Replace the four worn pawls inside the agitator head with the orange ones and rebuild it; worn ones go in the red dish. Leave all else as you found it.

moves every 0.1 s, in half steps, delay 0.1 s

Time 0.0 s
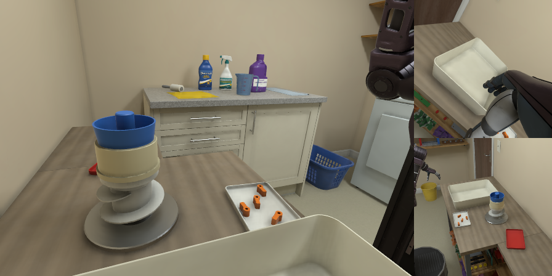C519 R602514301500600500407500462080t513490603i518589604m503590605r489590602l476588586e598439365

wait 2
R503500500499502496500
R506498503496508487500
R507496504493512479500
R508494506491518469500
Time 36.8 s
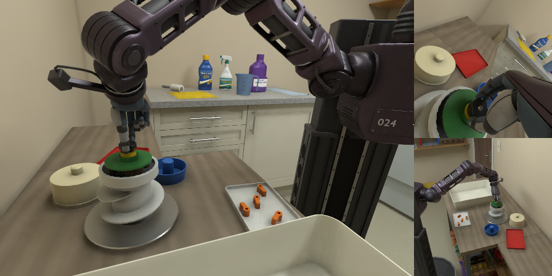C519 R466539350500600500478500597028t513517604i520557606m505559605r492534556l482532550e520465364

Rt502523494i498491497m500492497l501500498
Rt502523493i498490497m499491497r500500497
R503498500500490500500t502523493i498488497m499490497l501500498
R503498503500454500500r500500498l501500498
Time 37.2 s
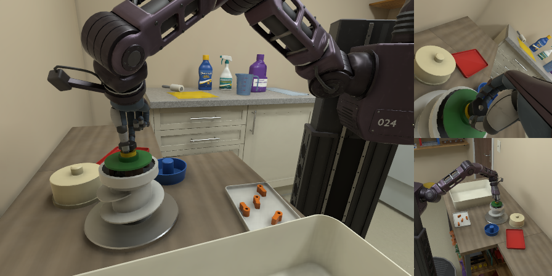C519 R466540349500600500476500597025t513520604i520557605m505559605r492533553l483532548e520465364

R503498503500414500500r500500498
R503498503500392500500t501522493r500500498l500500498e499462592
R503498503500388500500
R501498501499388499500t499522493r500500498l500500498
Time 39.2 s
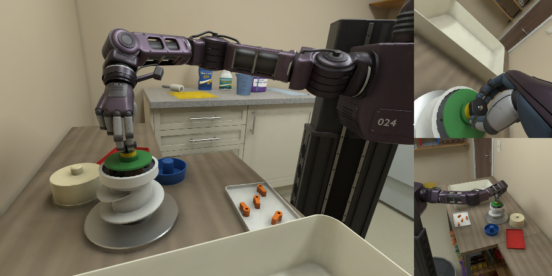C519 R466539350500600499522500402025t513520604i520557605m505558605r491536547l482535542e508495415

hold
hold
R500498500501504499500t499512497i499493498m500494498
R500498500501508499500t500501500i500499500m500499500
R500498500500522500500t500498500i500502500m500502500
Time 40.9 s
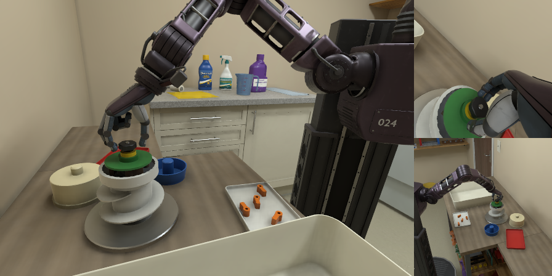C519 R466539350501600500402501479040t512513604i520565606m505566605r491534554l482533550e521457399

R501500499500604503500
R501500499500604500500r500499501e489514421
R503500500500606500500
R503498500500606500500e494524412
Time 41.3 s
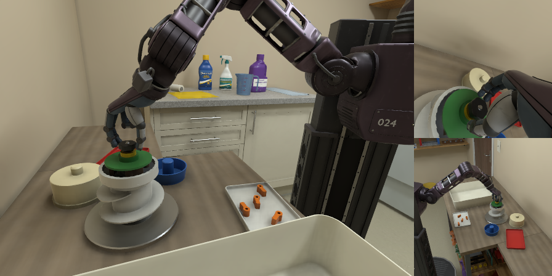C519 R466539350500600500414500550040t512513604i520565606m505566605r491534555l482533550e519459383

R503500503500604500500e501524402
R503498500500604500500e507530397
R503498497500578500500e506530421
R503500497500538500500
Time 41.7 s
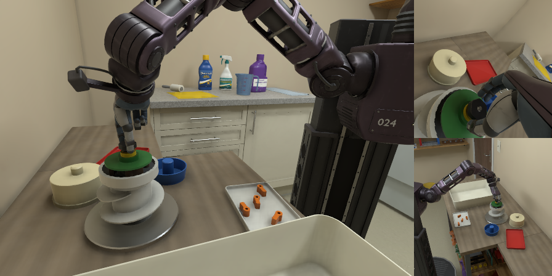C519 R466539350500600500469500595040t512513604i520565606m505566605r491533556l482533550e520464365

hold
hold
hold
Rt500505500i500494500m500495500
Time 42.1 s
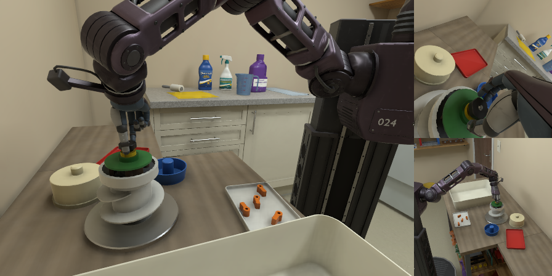C519 R466539350500600500478500598040t512513604i520565606m505566605r491533556l482533550e520465363

hold
Rt500505500i500494500m500495500
Rt500504500i500494500m500495500
Rt500499500i500494500m500495500
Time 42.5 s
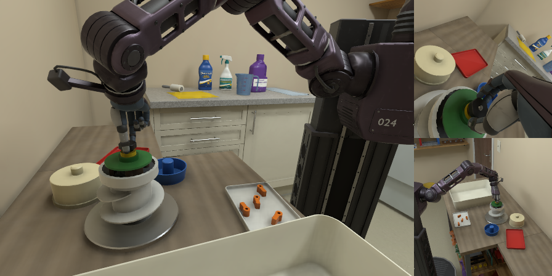C519 R466539350500600500478500598030t512517605i520559606m505561605r491533556l482533550e520465364

Ri500498500m501495500
Rt501506499i499496499m500498499
Rt501517497i499493498m500495498r500500498l500500498
Rt502525493i499489496m500492496l501500498
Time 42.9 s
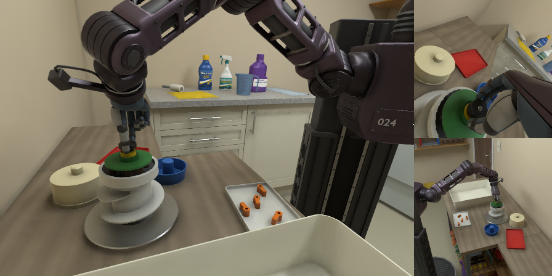C519 R466539350500600500478500598028t513517605i520557606m505558605r491533556l482533550e520465364

Rm500491496r500500497
R503498500500490500500t502524493i498487496m500489496l501501498
R501498501499452501500t502523493r500500498l501500498
R503498503500414500500r500500498e510458558
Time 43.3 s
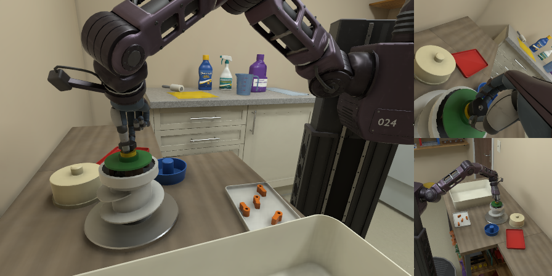C519 R466540350500600500472500596025t513519604i520557605m505558605r492533553l482533547e521463366

R503496503500394500500r500500498l500500498e499466595
R501498501500390500500
R503498500500388500500t500523493r500500498l500500498
R503498500500388500500
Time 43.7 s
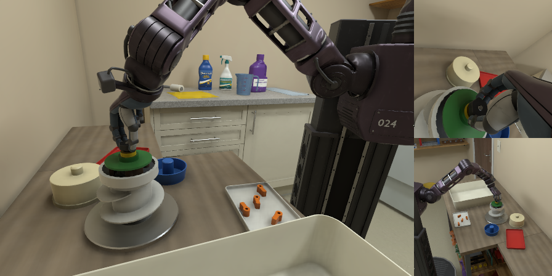C519 R466539350500600500415500552025t514519605i520557605m505557605r492533551l482533545e521456384

R503498500500390500500r500501498l500501498e502494592
R504498501500392500500
R504498501500404500500
R503498503500416500500
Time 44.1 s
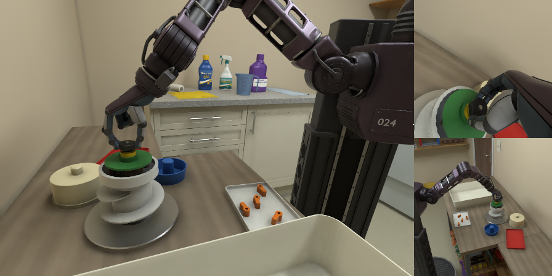C519 R466539349500600500402500478025t514519605i520557606m506558605r492534549l482534543e521456401

R503498503500424500500r500501499l500501499e489542568
R500498503500428500500
R500498503500428500500
R500498503500426500500
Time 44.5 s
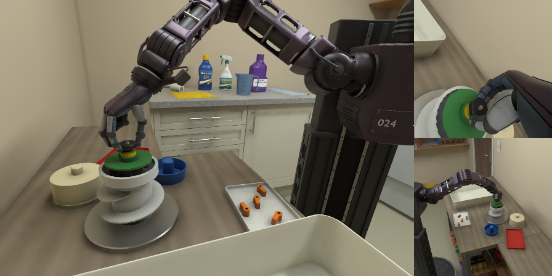C519 R466539349500600500427500431025t514519604i520557606m506558605r492535548l482535543e518468416

R501500501501416499500t499523493m499489496r500501499
R501500501501404499500
R501498501500394497500
R501498501500394497500
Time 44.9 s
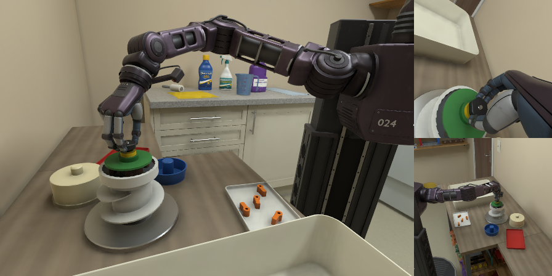C519 R466539350499600501480500402025t514520604i520558606m505558605r492536547l482535542e512490421

R501498501499428499500
hold
R501498501501494499500
R501498501
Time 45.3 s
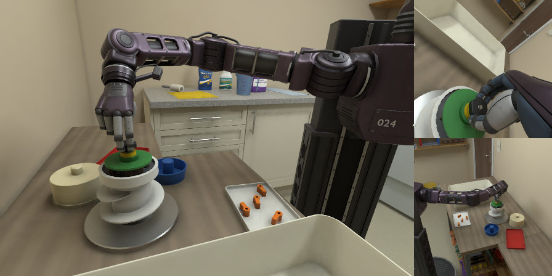C519 R466539350499600499522500402025t514520605i520558606m505558605r492536547l482535542e508495415

hold
Rt499513497i499492498m500494498
R501498501500504500500t500501500i500499500m500499500
R501498501500512500500t500498500i500502500m500502500
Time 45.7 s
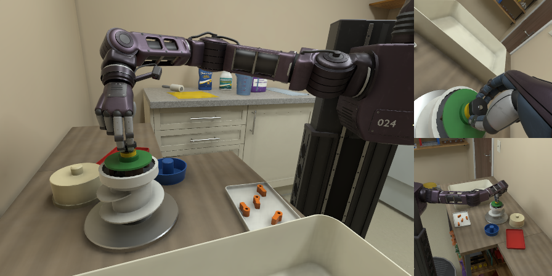C519 R466539350499600500521500402027t514518605i520559606m505559606r492536547l482535542e508495415

R501498501500526500500t500496500i500504500m500504500
R501500501501550499500t500493500i500507500m500507500r500500501l500500501
R501500501501578499500t499495500i500507500r500499503l500499503
R503500500500594500500t499497500m500503500l500498505e531424528
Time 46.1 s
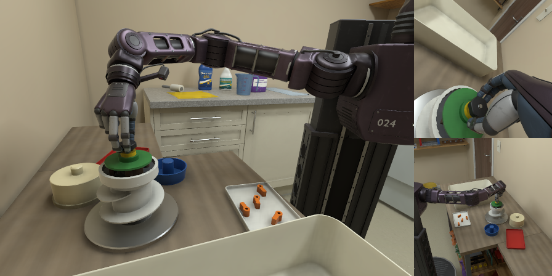C519 R465539350500600501488501401039t513513605i520565606m505565606r492536548l482535543e512490421

R504498499499596501500t499500500i500501500r500498506l500499503
R504496499499590501500r500500504l501498503
R503498497499584501500r500500503l501499502
R501498496497580500500r500500502l501499502
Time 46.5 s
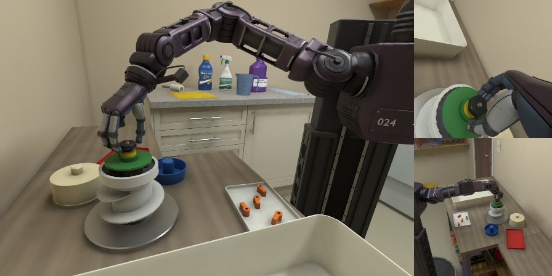C519 R466539350499600501431500427040t513513605i520566606m505566605r492534553l482533548e518468416

R503500494499580499500e523422409
R504500496499584499500r500500502l500500501e507464434
R501500499499592501500r500500501l500500501
R499500501499600501500
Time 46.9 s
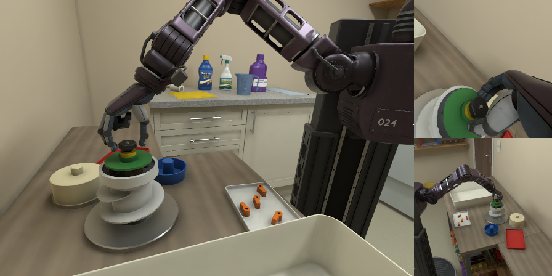C519 R466539350500600501403501478040t513513605i520566606m505566605r492534555l482532549e521457401

R500500500499604501500e491502426
R501500499499606501500
R501498499500604500500
R503498500500604500500e493520414
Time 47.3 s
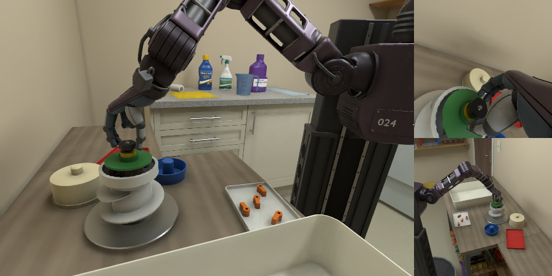C519 R466539350500600500413500549040t513513605i520566606m505566605r492534555l482532549e519458386

R501500501500604500500e497524407
R503500500501604501500e504528400
R503498500500596500500e506534404
R503498497500560500500
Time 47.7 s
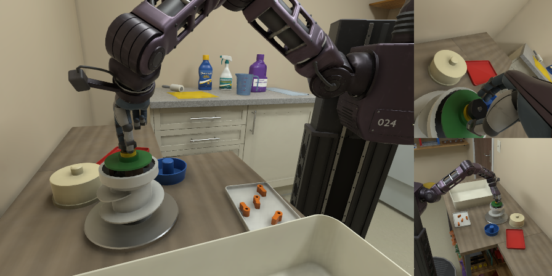C519 R466539350500600501468499595040t513513605i520566606m505566605r492534555l482532549e520463366

R503498497500524500500
hold
hold
hold
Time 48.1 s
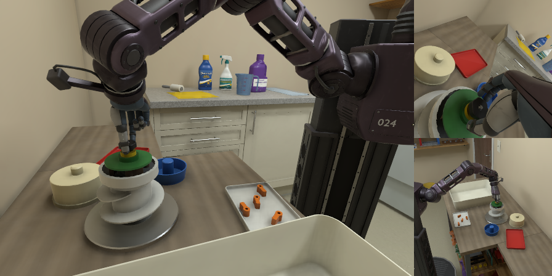C519 R466539350500600501478499598040t513513605i520566606m505566605r492534555l482532549e520465364

Rt500506500i500494500m500495500
hold
Ri500493500m500495500
Rt500505500i500493500m501495500
Rt500500499i500493500m501495500
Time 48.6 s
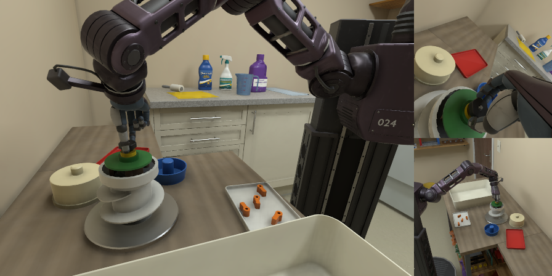C519 R466539349500600501478499598030t513518605i520560606m505561606r492534555l482532549e520465364

Rt500501499i500497499m500499499
Rt501510498i499494498m500496498
Rt501520495i498491497m499493497r500500497l500501498
Rt502525493i498488497m500490497l501500498
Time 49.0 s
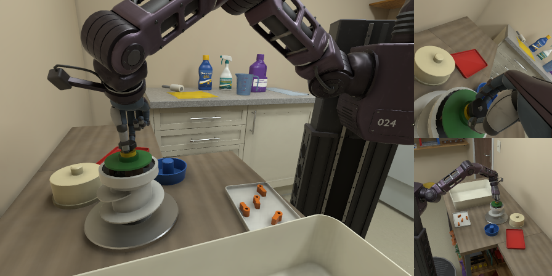C519 R466539350500600501478499598027t513518604i520557606m505559605r492534555l482532549e520465364

Ri498488496
R503498503500476500500i498487496m500490496r500500498l501500498
R503498503500436500500r500500498
R504498504500402500500r500500498l500500498e506456574
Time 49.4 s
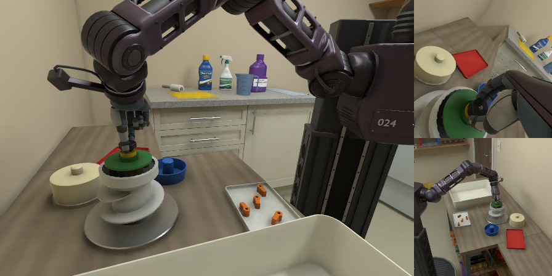C519 R466539349500600501467499595025t513519604i520557605m505558605r492534552l483533547e521462366

R503498503499390499500e497466599
R501498501499388499500m499491497r499500498l500500498
R501498501500388500500
R504498501500390500500
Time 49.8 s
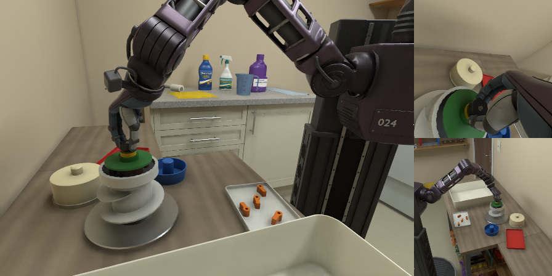C519 R466539349500600500407500537025t514519605i520557605m505558605r492534549l482533544e521456386

R504498501500388500500t500523492r500501498l500501499e503498591
R503498503500394500500
R503498503499408501500
R500498503499420501500t499522493r500501499l500501499
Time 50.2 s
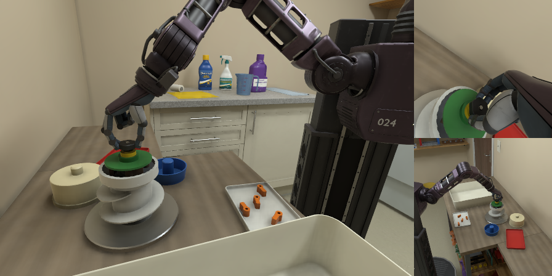C519 R466539349500600500404501472025t514520604i520558606m504558605r492535548l482534544e522456402

R500498503500426500500e483552574
R500498503501428501500
R500498503500428500500
R500500503501422499500
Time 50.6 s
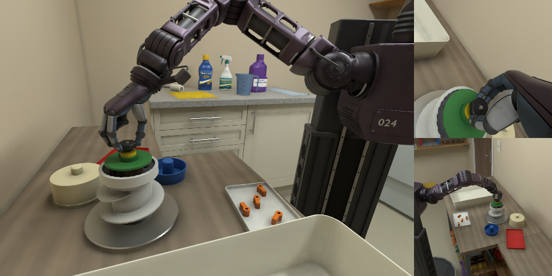C519 R466539350500600500431500428025t514520604i520558606m504558605r492535547l482535543e518470418

R500500503501410499500
R501498501500400500500
R500498500500392500500t498521493i499486496r500501500l500501500
R500498500500404500500
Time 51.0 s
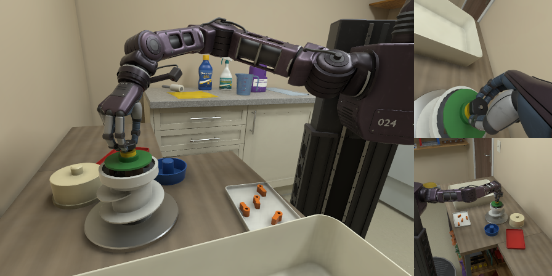C519 R466539350499600500497500400025t514520604i520558606m504558605r492535547l482535543e511491420

R500498500499444499500
hold
R501498501501498499500
hold
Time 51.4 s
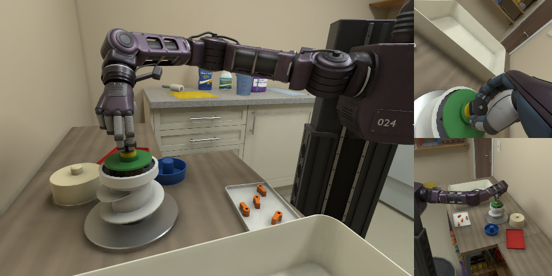C519 R466539350500600499522499403025t513520604i521557606m505559605r492536547l482535543e508495415

hold
Rt499519495i498489497m500491497
R500498500501508499500t499508498i499495499m500496499
R500498500501522499500t500499500i500501500m500501500
R500498500501540501500t500498500i500503500m500503500
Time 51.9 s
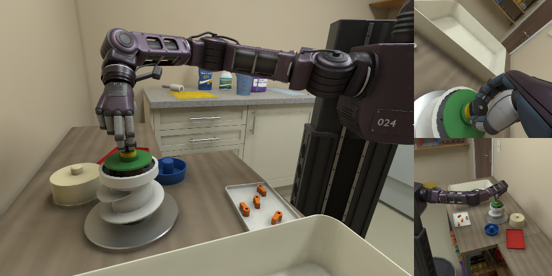C519 R466539349500600500520500402026t512519604i521557606m505559605r492536547l482535543e509494416

R500500503501568501500t500496500i500505500m500505500
R501500501500592500500t501494500i499508500m500507500r500498502l500498502
R503498503500598500500t501495500i499507499m500504500r500498503l500499502e531412514
R503496500500592500500t500498500i499504500r500498506l500499504
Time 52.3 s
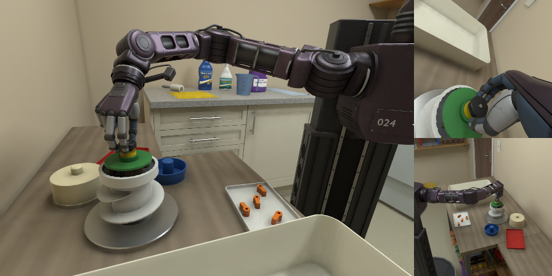C519 R466539350499600501461501408039t513513604i520565606m505565605r492535549l481534544e514482422

R503498497499586499500i499500500l500499502
R501500496497582500500t500501500m501500500l501498503
R503500494497580500500i500498500r500500502l501499503
R504500496500582500500r500500502l501500503e515444419
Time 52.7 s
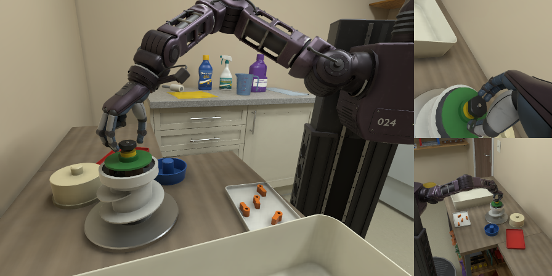C519 R466539350500600501421500439039t512513604i520566606m505565605r492534553l482533547e520460409

R503500497500588500500
R500500500499594501500
R499498501499602501500l500500501
R500498500499604501500e491504424
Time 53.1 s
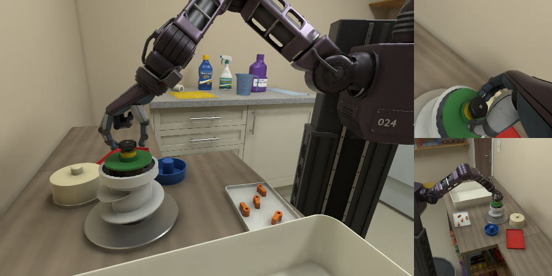C519 R466539350500600501400500497039t513514604i520565605m506565605r492534555l482533549e521457395

R501500499499604501500
R503500500500606500500e491518412
R503498500500606500500
R503498500501606501500e497530407
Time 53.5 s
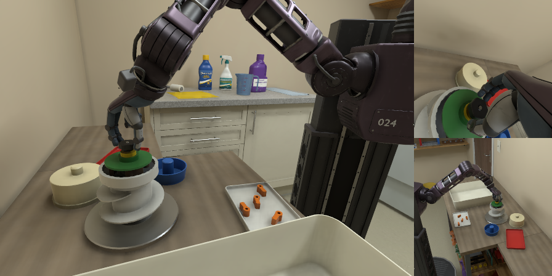C519 R466539350500600500431500572039t513514604i520565605m506565605r492534555l482533550e519460379

R503500500500604500500e501536402
R503500497500578500500e504532425
R504498499500538500500
hold
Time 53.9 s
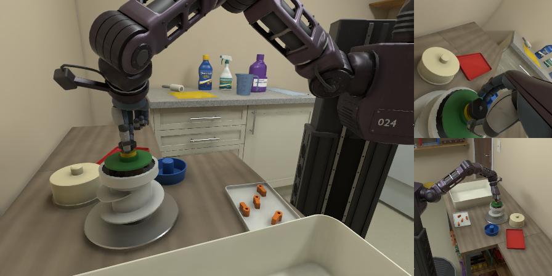C519 R466539349500600501478499598039t513514604i520565605m506565605r492534555l482533550e520465364

R503498503
hold
Rt500505500i500495500m500495500
hold
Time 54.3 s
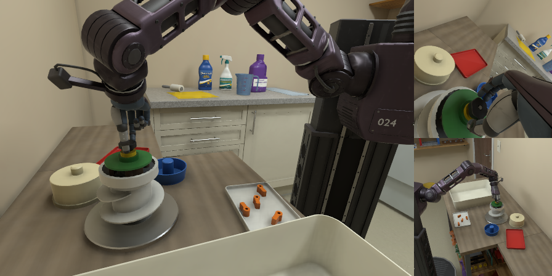C519 R466539350500600500478500598039t513514604i520565605m506565605r492534555l482533550e520465364

Ri500495500m500495500
Rt500504500i500494500m500495500
Rt500499500i500494500m500495500
Ri500499500m499500500
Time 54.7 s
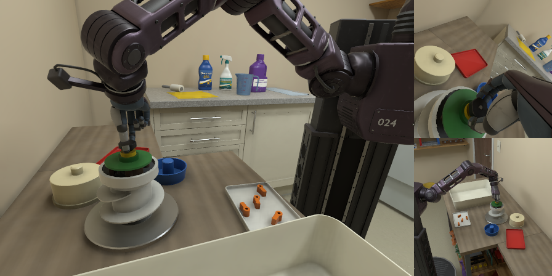C519 R466539350500600500478500598029t513517605i520558606m506559606r492534555l482533550e520465364

Rt501509498i499496498m499497498r500500499l500500499
Rt501519495i499493497m499494497r500500498l500500498
R503498500500490500500t502524493i499490497m500490496
R501498501500452500500r500500497l501500498
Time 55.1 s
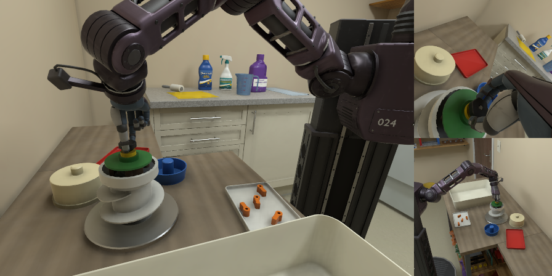C519 R466539349500600500476500597026t513519604i520558605m505559605r492534554l482533549e520465365

R503496503500414500500t501521494i499489497m500490497l501500498
R503496503500392500500r500500498e502462592
R501498501500390500500r500500498l500500498
R501498501499390499500r500500498l500500498
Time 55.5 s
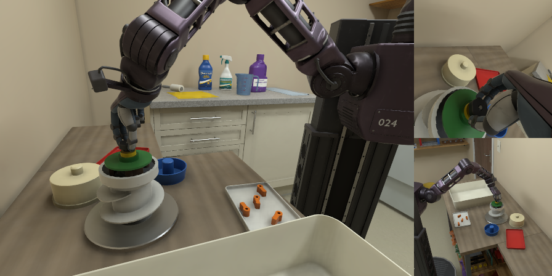C519 R466539350500600500415500552025t513519604i520557605m505558605r492534551l482533546e521457380

R501498501500390500500
R501498501500388500500r500500498l500500498
R503498503500392500500
R503498503500408500500e500512571
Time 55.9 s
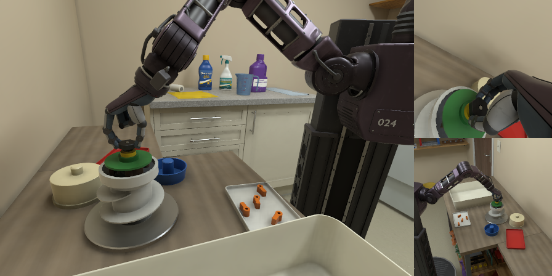C519 R466539350500600500402500479025t514519604i521557605m505558605r492533549l482533544e521456399

R501498501499422501500
R501498501500430500500r500501499l500501499
R500498503500428500500
R500498503500428500500
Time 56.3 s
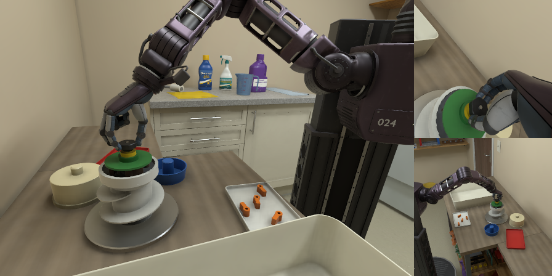C519 R466539350500600501421500438025t514520604i521558605m505558605r492534548l482534543e520462411

R500498503500422500500
R501500501501414499500t499521494r499501499l500501500
R501500501501404499500
R503498500501394499500
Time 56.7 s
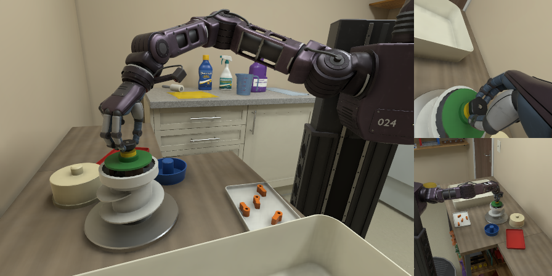C519 R466539350499600501470500405025t515520604i521558605m505558605r492535547l482535543e514484422

R503498500500394497500
R503498500500422497500
R503498500499464499500
hold
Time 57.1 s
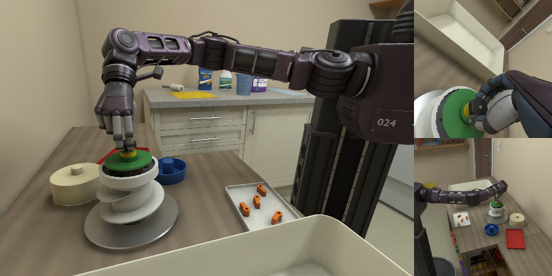C519 R466539350499600499522499402025t514520604i521558605m505558605r491535547l482535543e508495415

R501498501501500499500
hold
hold
R503498500500502500500t499513497i499493499m500494498r500501500
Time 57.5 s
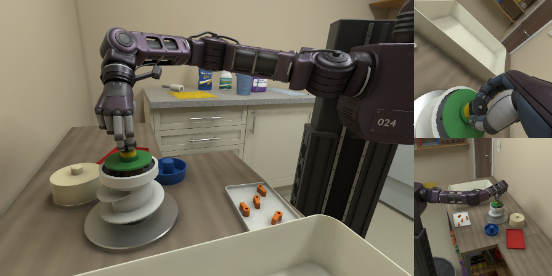C519 R466539350500600500522500402025t514520604i521558605m505558605r491535547l482535543e508495415

R503498500500506500500t500502500i500499500m500499500r500501500
R501498501500520500500t500498500i500502500m500502500r500499500
R501500501500540500500t500496500i500504500m500504500r500499500
R501500501500568500500t500494500i500506500m500505500r500499501l500499501
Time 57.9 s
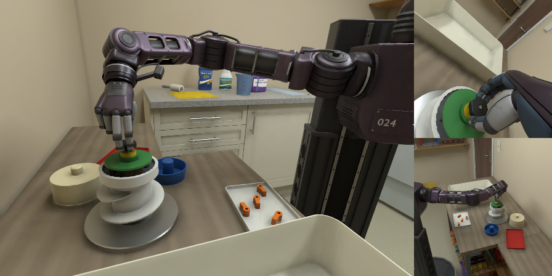C519 R466539350500600500508500400030t513518604i521561605m505561605r491535547l482535543e510492418

R503500500500590500500t500495500i499506500m500505500r500499503l500500502e530434532
R503498500500596500500t500497500m500503500l500498504
R504496499500596500500i499501500r500499506l500499502
R503496497500588500500l501498503
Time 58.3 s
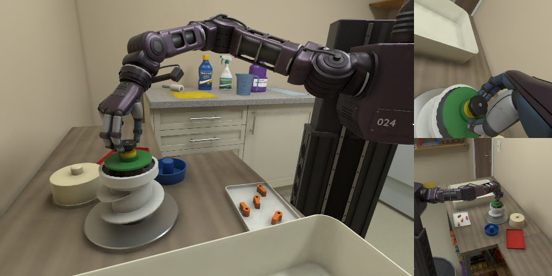C519 R466539351500600501446501416040t513513604i520566605m505565605r492534551l481533546e516476421

R501498496497580500500l501499503e531386412
R501500496497578500500e531398392
R506502494499580499500r500500501e518440414
R504502496500582500500t499500500l500500501e504478439
